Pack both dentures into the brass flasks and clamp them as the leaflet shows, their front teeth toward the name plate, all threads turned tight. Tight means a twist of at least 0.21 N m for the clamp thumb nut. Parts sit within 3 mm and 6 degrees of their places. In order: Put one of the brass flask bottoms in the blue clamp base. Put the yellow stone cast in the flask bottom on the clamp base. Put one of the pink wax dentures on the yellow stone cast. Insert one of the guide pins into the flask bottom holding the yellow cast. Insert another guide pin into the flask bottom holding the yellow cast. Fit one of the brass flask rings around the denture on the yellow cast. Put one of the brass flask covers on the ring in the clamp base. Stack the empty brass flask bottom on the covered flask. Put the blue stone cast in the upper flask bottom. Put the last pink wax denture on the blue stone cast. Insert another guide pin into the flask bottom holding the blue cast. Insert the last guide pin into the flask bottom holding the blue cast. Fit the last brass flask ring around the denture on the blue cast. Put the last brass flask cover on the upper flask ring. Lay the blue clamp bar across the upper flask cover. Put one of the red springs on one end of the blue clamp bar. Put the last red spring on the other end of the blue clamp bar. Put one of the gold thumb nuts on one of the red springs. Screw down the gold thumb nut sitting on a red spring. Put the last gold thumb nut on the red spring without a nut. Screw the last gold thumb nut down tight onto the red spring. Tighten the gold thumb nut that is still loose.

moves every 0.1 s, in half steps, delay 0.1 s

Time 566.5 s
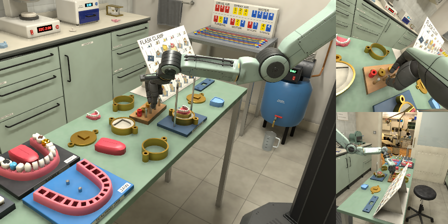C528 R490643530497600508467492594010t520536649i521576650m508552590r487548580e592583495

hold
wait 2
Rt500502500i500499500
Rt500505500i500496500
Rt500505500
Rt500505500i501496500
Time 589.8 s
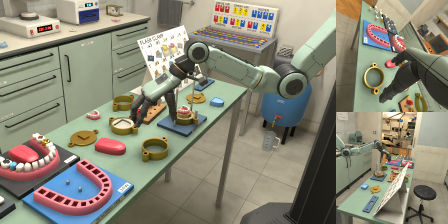C528 R496630471496599510407500464114t520490648i530623650m508623650r487548579e607595488

R505570479500498500500
R503548492
R501524499
R503510500
hold
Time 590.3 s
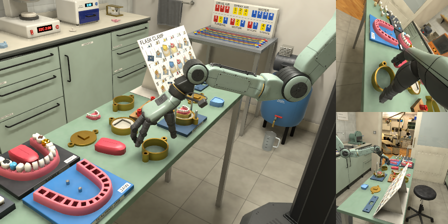C528 R497644467496599510407500464114t520490648i530623650m508623650r487548579e610596486

hold
hold
R501510501
R501522501
R501530501
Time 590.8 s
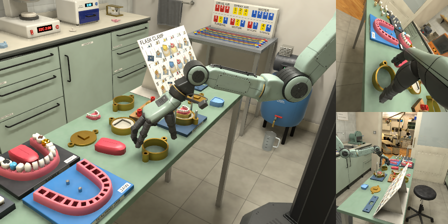C528 R497646467496599510407500464114t520490648i530623650m508623650r487548579e610597487

R500532500
R500526500
R500518500
hold
hold
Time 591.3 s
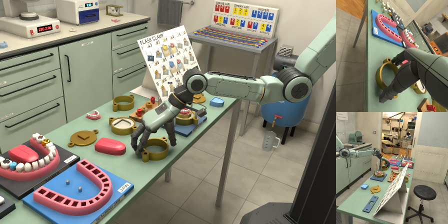C528 R497652467496599510407500464114t520490648i530623650m508623650r487548579e611597487

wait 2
Rt500501500i500499500m500499500
Rt500505501i500496500m500495500
Rt500506500i500496500
Rt500505500i500497500m500495500
Rt500503500i500496500m500495500
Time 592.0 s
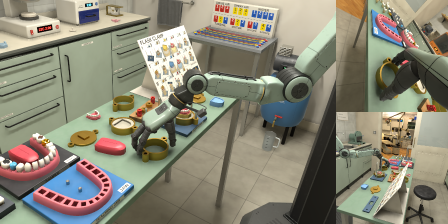C528 R497652467496599510407500464105t520494649i530618650m508619650r487548579e611597487

Rt500504500m500495500
Rt500504500i500497500m500495500
Rt500504500i500497500m500495500
Rt500504500i500497500m500495500
Rt500504500i500497500m500501500
Rt499500500i500497500m500501500
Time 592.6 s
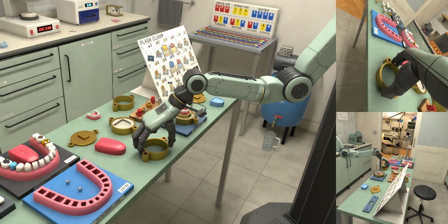C528 R497652467496599510407500464091t520502649i530611650m508612650r487548579e611597487

Rt500505500i500499500m500496500
Rt500519500i500493500m500489499r500501497
Rt501532499i499486501m500484499r500500496
Rt502534498i499484501m500483498
Rt502535497i499482500m500481498r500500497
Rr500500497
Rr500500497
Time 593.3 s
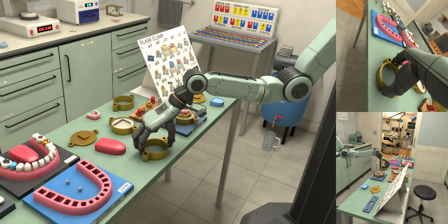C528 R497652467496599510407500464086t520505649i530610650m508610650r487548575e611597487

Rr500501497
Rr500501497
hold
R500494500r500501497
R500480500
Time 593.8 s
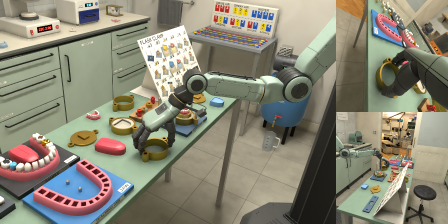C528 R497652467497599510407500464086t520505649i531610650m508610650r487549570e611597487

R500462500
R500444500r500502499
R501440499
R500450500
R500470500
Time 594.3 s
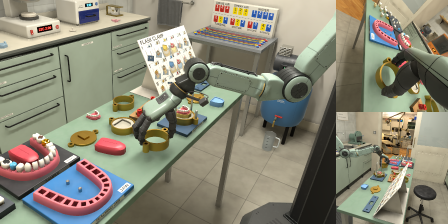C528 R497641467496599510407500464086t520505649i531610650m508610650r487552567e611597487

R500486500
hold
hold
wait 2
R500492500
R500478500e503484500
